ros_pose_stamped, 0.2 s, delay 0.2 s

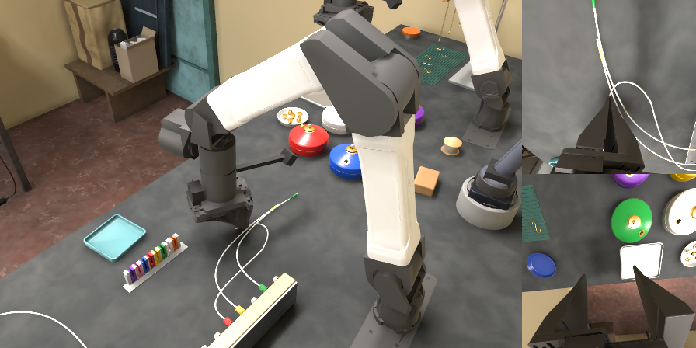R 399 -291 119, -9 5 -100, 4 100 4, 75. L 354 277 12, 1 2 -100, -81 59 0, 2. Camera 14 746 625, 41 -64 -65, -84 -54 0
right_pose: {position: {x: 0.3990, y: -0.2910, z: 0.1187}, orientation: {x: -0.017, y: -0.999, z: -0.022, w: 0.043}}
right_gripper: {position: 0.0750}
left_pose: {position: {x: 0.3539, y: 0.2769, z: 0.0121}, orientation: {x: -0.454, y: 0.891, z: 0.007, w: 0.012}}
left_gripper: {position: 0.0015}

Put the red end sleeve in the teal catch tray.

right_pose: {position: {x: 0.3990, y: -0.2909, z: 0.1187}, orientation: {x: -0.017, y: -0.999, z: -0.022, w: 0.043}}
left_pose: {position: {x: 0.3557, y: 0.2772, z: 0.0120}, orientation: {x: -0.453, y: 0.891, z: 0.007, w: 0.004}}
left_gripper: {position: 0.0000}
